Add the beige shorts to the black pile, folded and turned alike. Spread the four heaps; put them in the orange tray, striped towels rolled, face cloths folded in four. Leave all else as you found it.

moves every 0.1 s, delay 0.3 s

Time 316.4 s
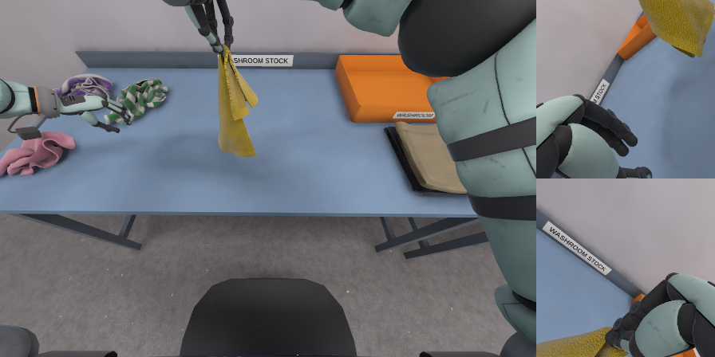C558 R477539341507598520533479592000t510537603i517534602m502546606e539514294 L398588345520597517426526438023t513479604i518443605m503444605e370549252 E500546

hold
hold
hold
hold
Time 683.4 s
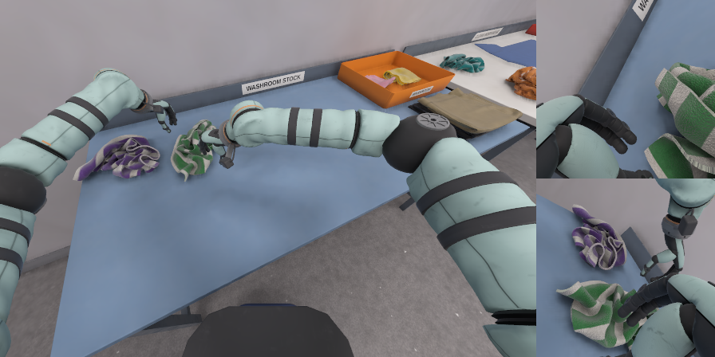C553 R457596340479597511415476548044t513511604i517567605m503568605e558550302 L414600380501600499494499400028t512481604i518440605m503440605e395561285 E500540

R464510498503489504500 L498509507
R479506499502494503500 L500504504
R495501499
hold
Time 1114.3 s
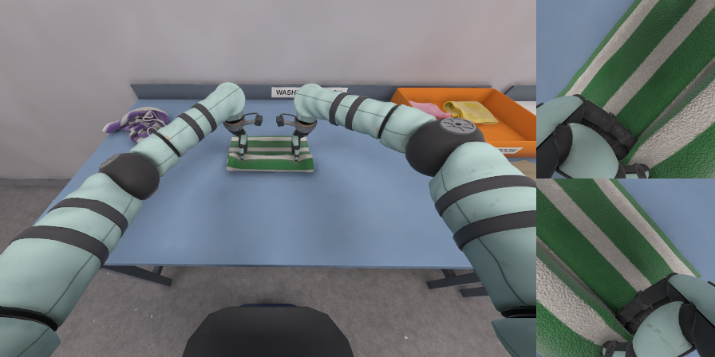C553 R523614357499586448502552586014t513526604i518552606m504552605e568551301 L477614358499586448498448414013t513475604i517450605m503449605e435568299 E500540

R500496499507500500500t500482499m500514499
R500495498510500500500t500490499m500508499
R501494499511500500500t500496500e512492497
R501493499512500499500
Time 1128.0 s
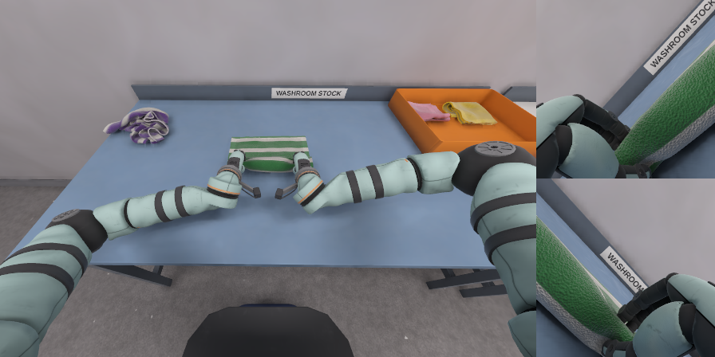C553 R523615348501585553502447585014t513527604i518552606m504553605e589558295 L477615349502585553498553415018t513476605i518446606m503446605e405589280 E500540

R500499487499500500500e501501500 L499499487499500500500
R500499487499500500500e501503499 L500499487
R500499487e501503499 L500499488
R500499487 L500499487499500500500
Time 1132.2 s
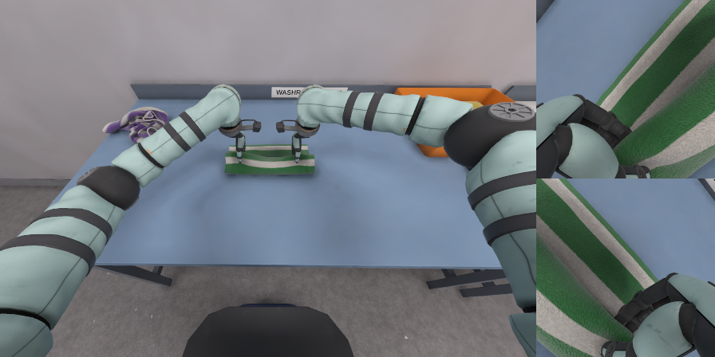C553 R522610352500592460499540592014t513526605i518551606m504552605e578544299 L476610353500592460500460408018t512477605i518446606m503446605e424573295 E500540

R500503507496500500500 L500503506
R500502505 L500502504499500501500
R500501503500500500500 L499501503
R500501503499500500500 L500501503500500500500
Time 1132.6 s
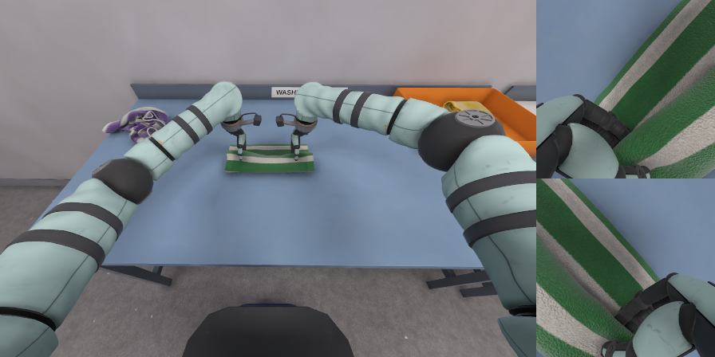C553 R522612356500587451499549587014t513526604i518551606m504552605e571548300 L477612356501587451500451413018t512477605i518446606m503446605e431570297 E500540

R500501501
hold
hold
hold
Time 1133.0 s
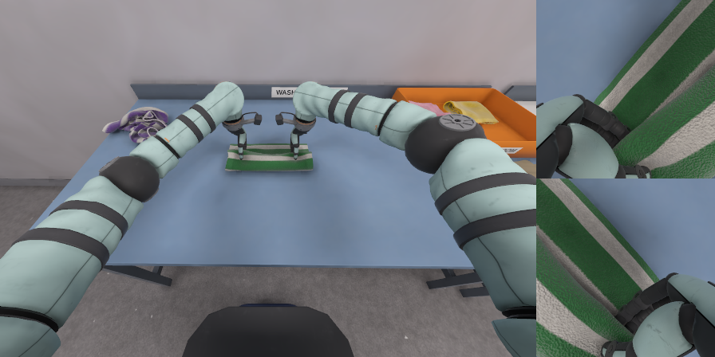C553 R522613358500586449499551586014t513526605i518551606m504552605e567550301 L476613359500587450500450413018t512477605i518446606m503446605e435569298 E500540

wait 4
R500499501 L500499500
R500499502 L499499501
R500499501
L500498499500500500500
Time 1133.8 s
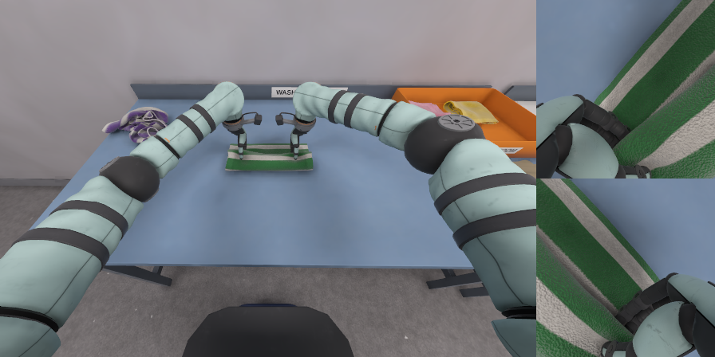C553 R522613358500586450499550586014t513526605i518551606m504552605e567550301 L476613359500587450500450413018t512477605i518446606m503446605e435569298 E500540

hold
hold
hold
R500498496 L500499496 B502500500
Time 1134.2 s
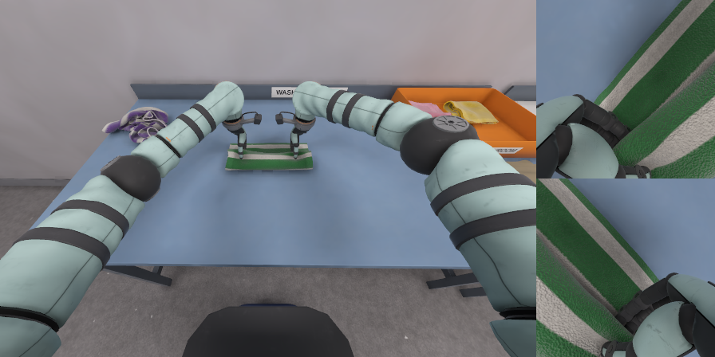C553 R522613360500586450499550586014t513526605i518551606m504552605e566551301 L476613360500587450500450413018t512477605i518446606m503446605e436569298 E500540

R500498493 L500499493 B505500500
R500499492 L499499492 B507500500
R499500490 L498499490 B510500500
R499499487e506495499 L498498487 B512499499
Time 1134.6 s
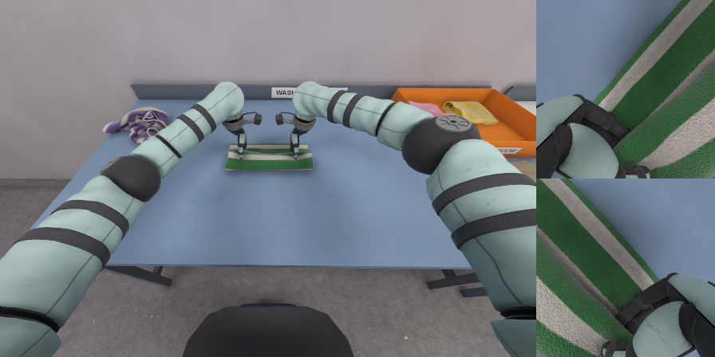C553 R522613359500587450499550587014t513526604i518551606m504552605e566550301 L476613359500587450500450413018t512477605i518446606m503446605e435569298 E500540

R499499486 L499498486 B513499499
R500498485 L499498485 B514500500
R499498485 L499498485 B513500500
R498498488 L498499487 B512499499
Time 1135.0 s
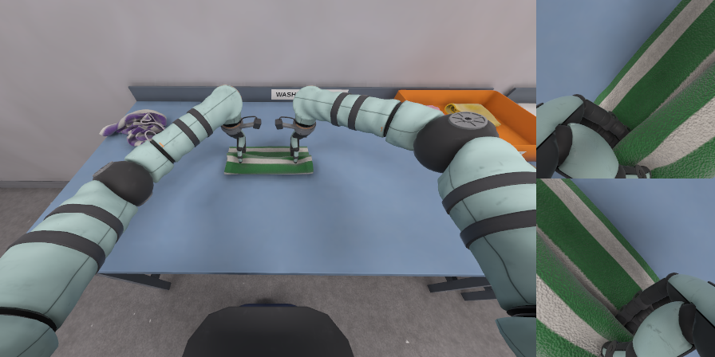C553 R522614354500587450499550587014t513526604i518551606m504552605e570549300 L476614354500587450500450413018t512477605i518446606m503446605e431572296 E500540

R499498488 L499498488 B511499499
R501498490 L500498490 B509500500
R500498494 L500498493 B506500500
R499498497 L499498496
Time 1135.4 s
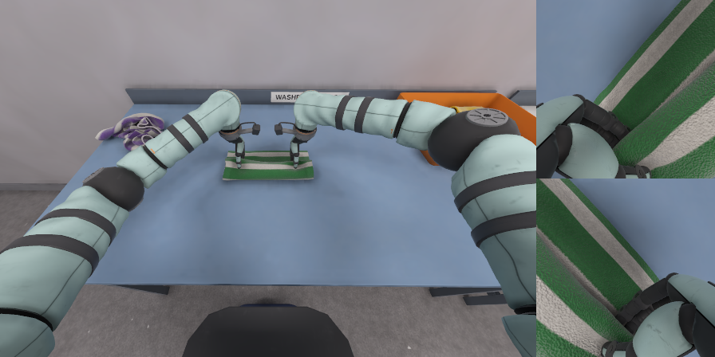C553 R521614349500587450499550587014t513526604i518551606m504552605e575547299 L476614349500587451500451413018t512477605i518446606m503446605e426574295 E500540

R500498497
hold
hold
hold
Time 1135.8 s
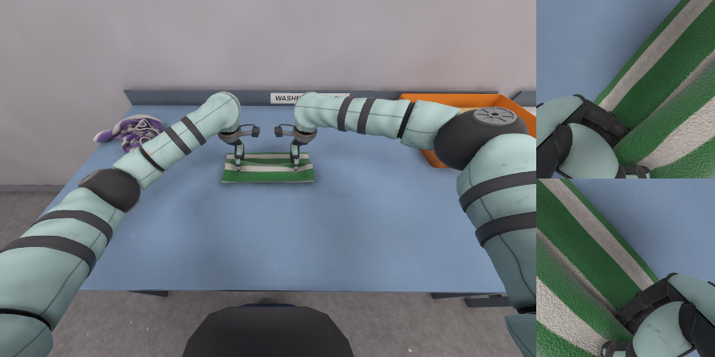C553 R521614347500586450499550586014t513526604i518551606m504552605e576546299 L475614346500587450500450413018t512477605i518446606m503446605e424574294 E500540

R500499500499500500500
Rt500497500i500503500m500504500
R500497499502500500500t500487501i500514501m500514501
R500496499506500500500t500479500i500522500m500517500
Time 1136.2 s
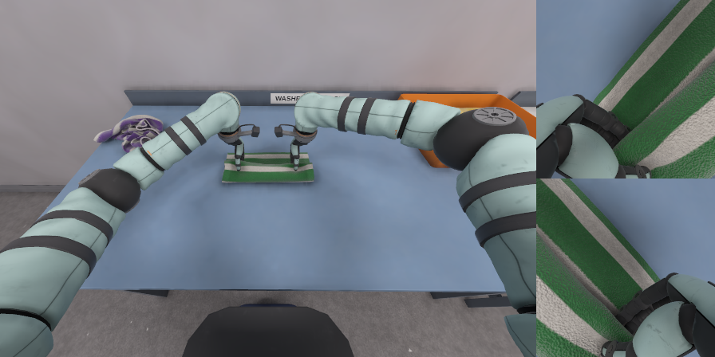C553 R521614347500586449499551586014t513526604i518551606m504552605e576546300 L475614347500587450501450413018t512477605i518446606m503446605e424574295 E500540

R500496499509500500500t500480500i500520500m500518500
R500495499510500500500t500484499i500513499m500513499
R500494499512500500500t500493499
R500492499513500500500t500498500
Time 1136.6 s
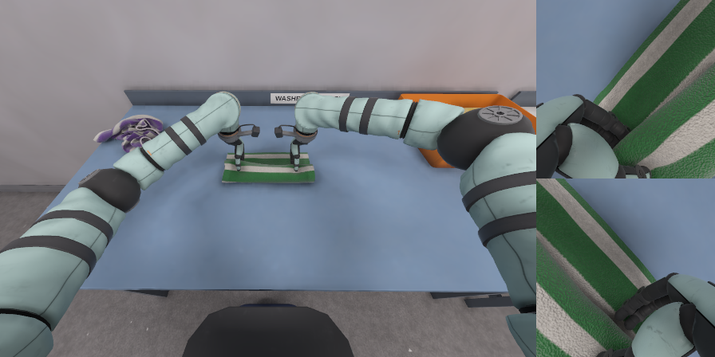C553 R521613347500589454499546589042t513512605i518567606m504566606e577545299 L475614347500587450500450413018t512477605i518446606m503446605e424574295 E500540

R500491497514500500500m500501500
R500490496515500500500t500501500
R500489495513500500500
R500488494511500500500
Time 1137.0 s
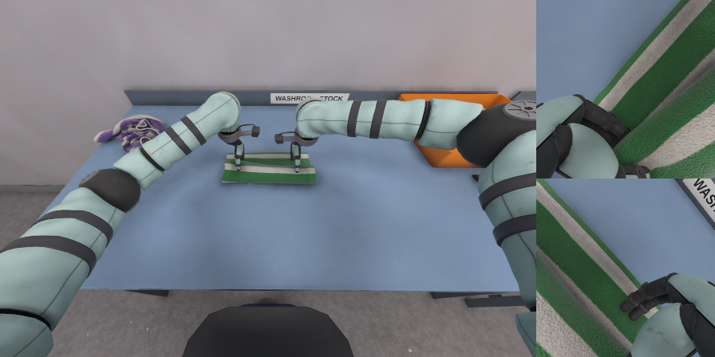C553 R521611348500596472499528596061t513502604i518576605m504576605e582543298 L475614347500587450500450413018t512477605i518446606m503446605e424574295 E500540

R500487493510500500500
R500487493510500500500
R500490488512500500500
R500494484514500500500
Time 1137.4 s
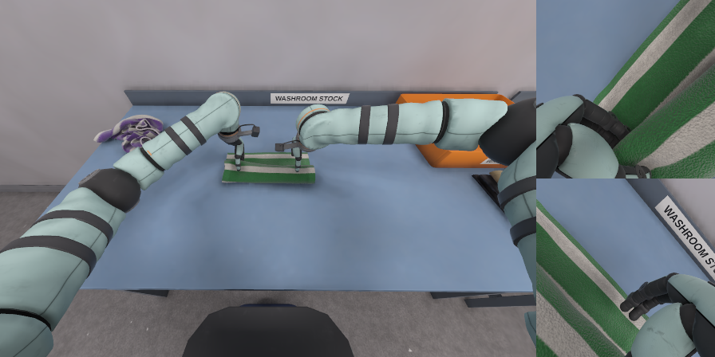C553 R521607347500600491499509600060t513503604i518576605m504576605e586540296 L475614347500587450500450413018t512477605i518446606m503446605e424574295 E500540

R500496482514500499500
R500496482514500499500
R500498484514500500500
R500501487513500500500
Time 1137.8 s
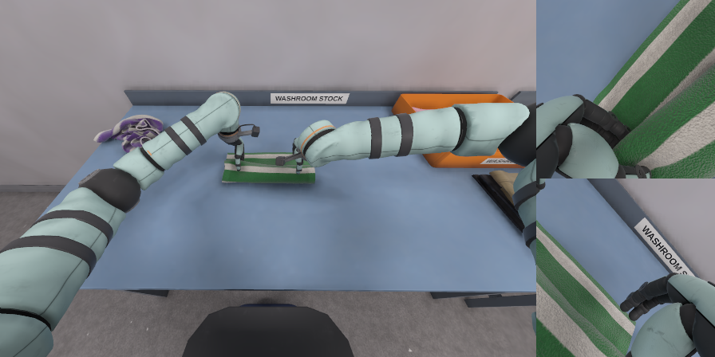C553 R521603342500599511499489599060t513503604i518576605m504576605e590538294 L475614347500587450500450413018t512477605i518446606m503446605e424574295 E500540

R500503488513500500500e498511502
R500503489513500500500
R500504491512500500500
R499506493510500500500
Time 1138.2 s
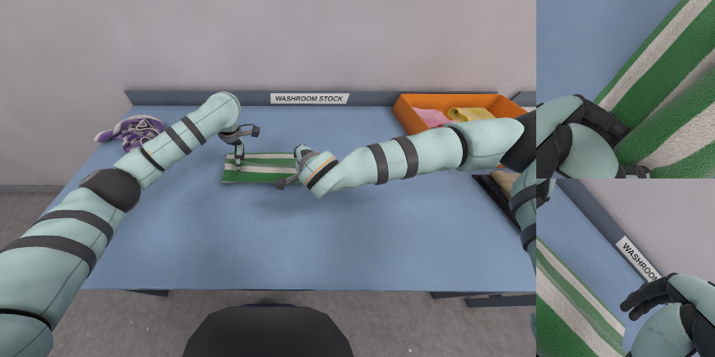C553 R522603337500595532499468595060t513503604i518576605m504576605e592541294 L475614347500587450500450413018t512477605i518446606m503446605e424574295 E500540

R499508494509500500500
R500507495508500500500
R500504497505500500500
R500500498
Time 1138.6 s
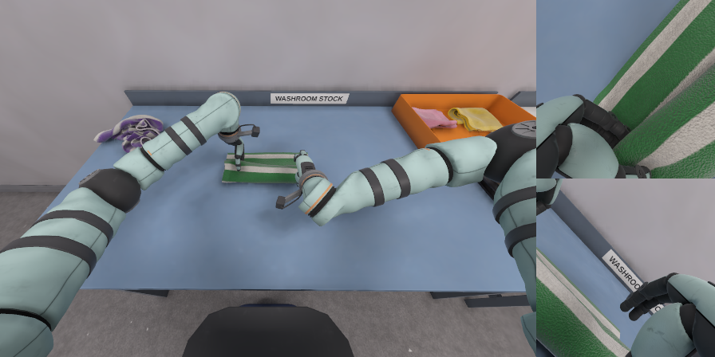C553 R521606334499588548499452588060t513503604i518576605m504576605e591548294 L475614347500587450500450413018t512477605i518446606m503446605e424574295 E500540

hold
hold
R500503500
R500508500e496503502
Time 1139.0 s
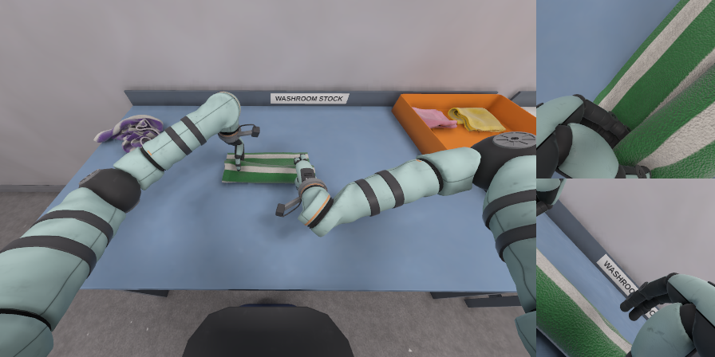C553 R522607333500585553499447585060t513503604i518576605m504576605e590553294 L475614347500587450500450413018t512477605i518446606m503446605e424574295 E500540

R500510500e496503502
R499509500
R499509500
R500509499e500510499
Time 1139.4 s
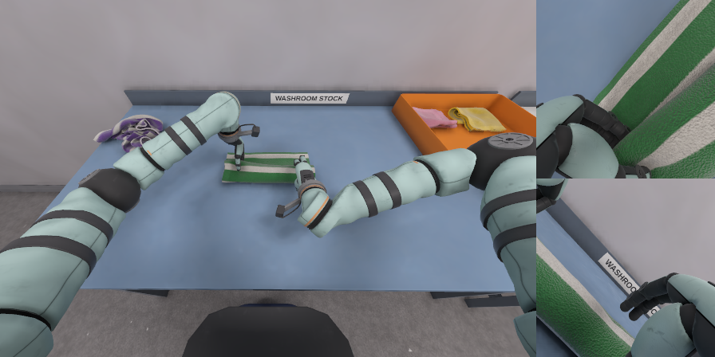C553 R522610333500585553499447585060t513503604i518576605m504576605e590553295 L475613347500587450500450413018t512477605i518446606m503446605e424574295 E500540

R500504499e502509498
Re501504499
hold
Rt500498500
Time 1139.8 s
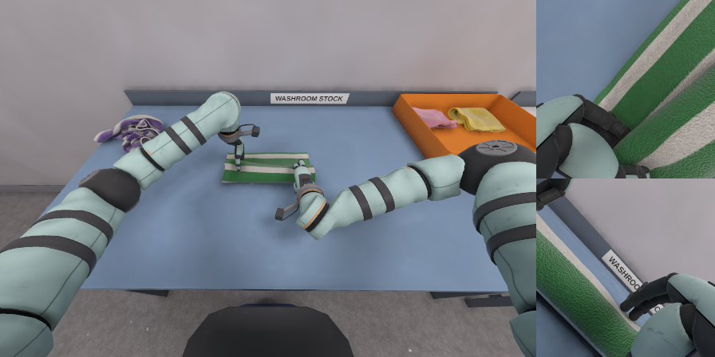C553 R521614334500585553499447585059t512504604i518576605m504576605e589557295 L475613347500587450500450413018t512477605i518446606m503446605e424574295 E500540

R500501500t500503500i500498500m500497500
R500501501t500509500i500492500m500492500
R500501502t500512500i500488500m500488500
R500500502t500512500i500489500m500488500
R500498501t500510500i500489500m500489500
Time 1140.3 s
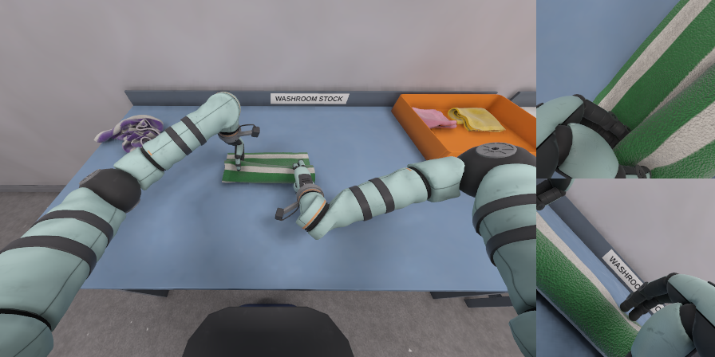C553 R521614334499585552499448585057t512506604i518575605m504575605e589558295 L475614347500587450500450413018t512477605i518446606m503446605e424574295 E500540

R500498501t501510499i500493499m500497499
R500499501t502524493i499483496m500492498
R500499501t504536484i499475491m500486495
R500499501t503529486i499479492m500487496
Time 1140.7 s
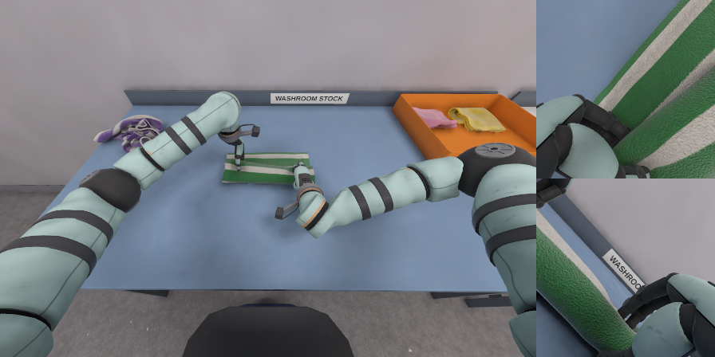C553 R521615335500585553499447585031t512518605i518562606m504561606e589558294 L475614347500587450500450413018t512477605i518446606m503446605e424574295 E500540

R500499501t502518492i499485495m500491498
R500499501t501511496i499489497m500495499
R500499501t500506499i500493499m500497500
R500500502t500503500i500494499m500497500
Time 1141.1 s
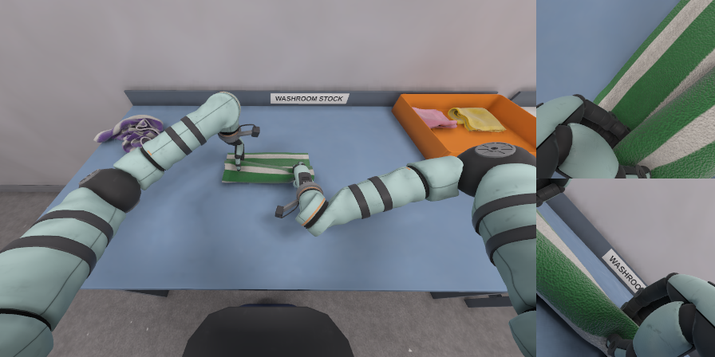C553 R522615336500585553499447585010t514532601i518554604m503555603e589558295 L475614347500587450500450413018t512477605i518446606m503446605e424574295 E500540

R500500502t500501500i500495499m500498500
R500500501t500501500i500496499m500498500
Rt500501500i500497500
Rt499500500i500498500m500499500
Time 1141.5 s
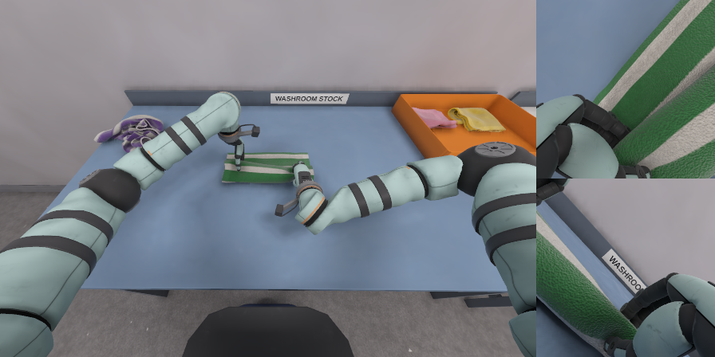C553 R521615337500585553499447585013t513529603i517554605m503555604e589558295 L475614347500587450500450413018t512477605i518446606m503446605e424574295 E500540

Rt499500500i500499500
Rt499500500
Rm500499500
Rt500501500i500499500
hold
Rt500501500
Ri500499500 Lt500498500m500501500
L500499499499500500500t500503500i500496500m500495501
Lt500513500i500486500m500486500
L500498498501499500500t500518500i500480500m500480500
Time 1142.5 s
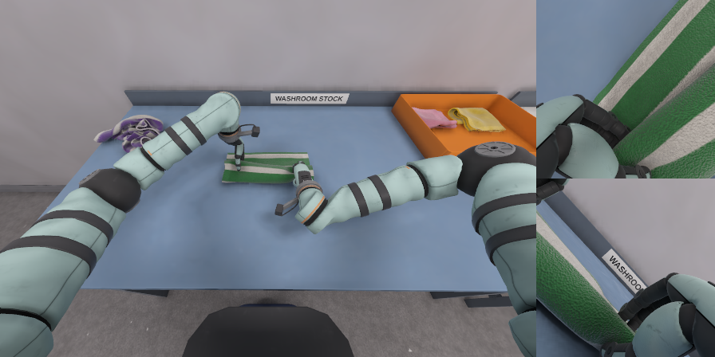C553 R521615337500585553499447585018t513524605i517555605m503554605e589557295 L475614347500587450500450413018t512477605i518446606m503446605e424574295 E500540

L500496498505499500500t500518499i500482499m500483499
L500495499509500500500t500511499
L499495500511500500500
L499494500512500500500t500501500i500499500
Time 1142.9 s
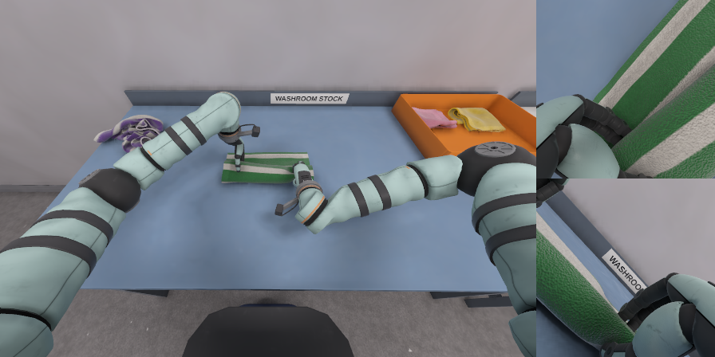C553 R521615337500585553499447585018t513524605i517555605m503554605e589557295 L475613347500587451501451413046t512490605i518431606m503431606e424574295 E500540

L500493499513500500500
L500491497514500500500
L500491496515500500500
L500489495513500500500
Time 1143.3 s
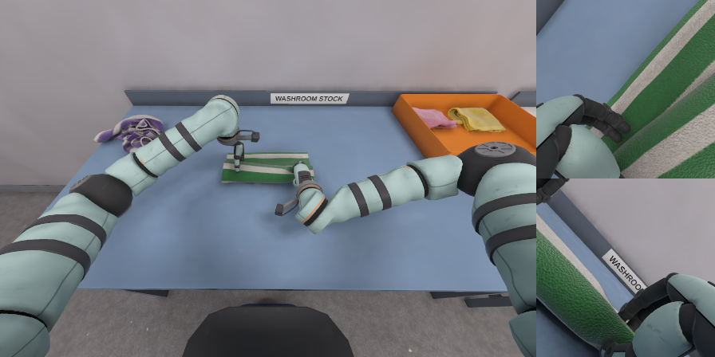C553 R522615337500585553499447585018t513524605i517555605m503554605e589557295 L475612348500594467501467406060t512497604i518424605m503425605e419576293 E500540

L500487494511500500500
L500487494510500500500
L500488493510500500500
L500491489511500500500
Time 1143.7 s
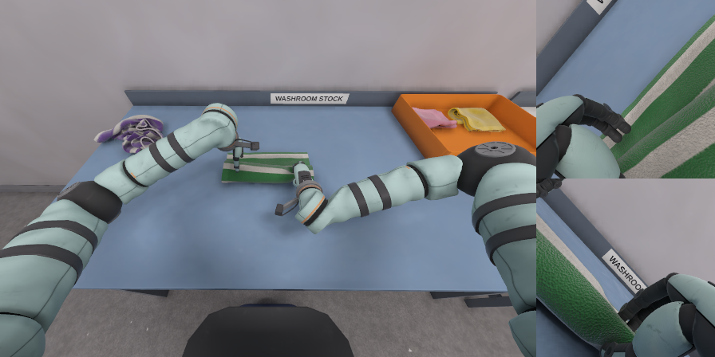C553 R522615337500585553499447585018t513524605i517555605m503554605e589557295 L475608347500599488501488401060t512497604i518425605m503425605e414578291 E500540

L500494484513500501500
L500495482514500501500
L500495482514500500500
L501498484514500500500
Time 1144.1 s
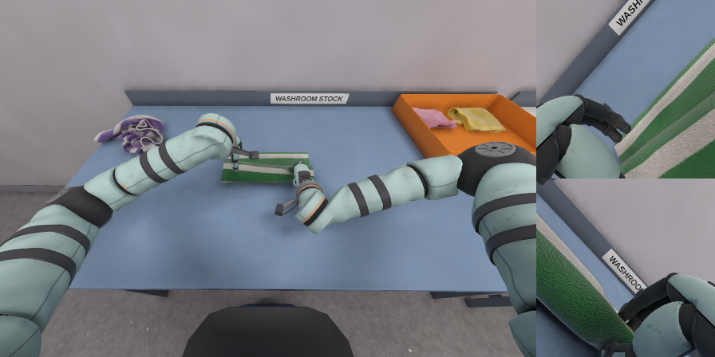C553 R522615337500585553499447585018t513524605i517555605m503554605e589557295 L475604344500600505501505400060t512497604i518425605m503425605e410579288 E500540

L501501487514500500500
L500503489513500500500
L500503489513500500500
L500505491511500501500
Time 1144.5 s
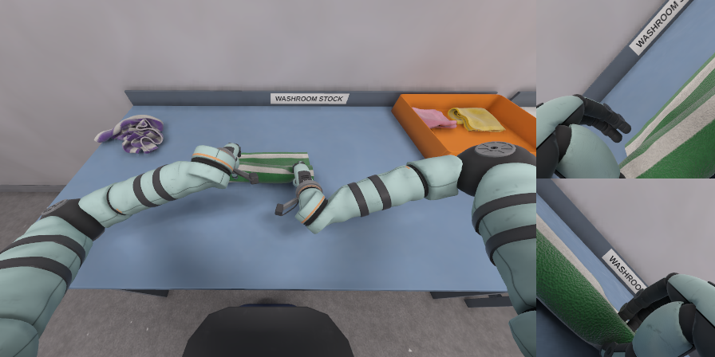C553 R522615337500585553499447585018t513524605i517555605m503554605e589557295 L476603337500596527501527404060t512497604i518425605m503425605e406584284 E500540

L500507494509500501500
L500507495509500500500
L500507495509500500500
hold
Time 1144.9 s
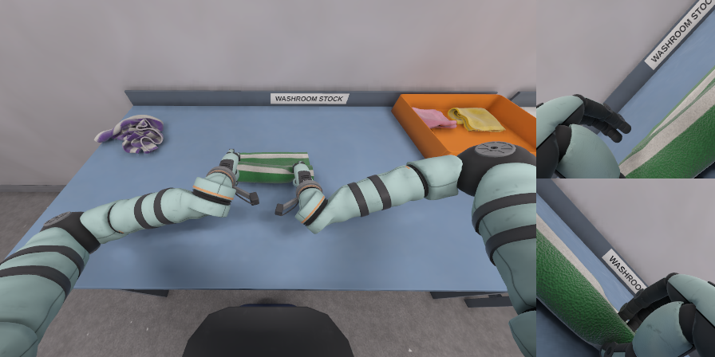C553 R522615337500585553499447585018t513524605i517555605m503554605e589557295 L475605334499590544501544410060t512497604i518425605m503425605e404589279 E500540

hold
hold
hold
L500499499
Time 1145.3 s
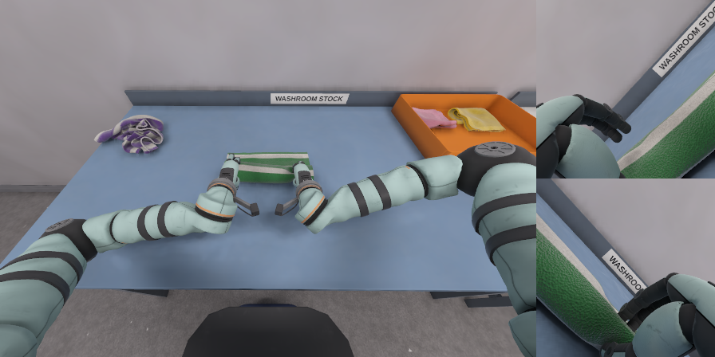C553 R522615338500585553499447585018t513524605i517555605m503554605e589558295 L475607333499585553501553415060t512497604i518425605m503425605e403591277 E500540

hold
L501499500
L501499500
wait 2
L500503500
L500508501
L500510501501500500500
